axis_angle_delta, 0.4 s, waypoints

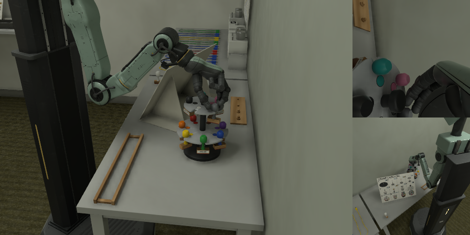R 571 83 218, 47 -33 -82, 58 82 0, 24, tips 20 34 149, 31 77 150, 9 76 149, -13 51 67. Base. Camera 1007 -879 728, -46 75 -47, 86 52 0

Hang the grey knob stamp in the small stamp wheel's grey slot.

position: 0.0 0.0 0.0; gripper: 5.6; thumb: 0.0 -1.4 0.0; index: 0.0 2.3 -0.1; middle: 0.0 1.7 0.1; ring: 0.0 -0.2 1.1
base: 0.0 0.0 0.0
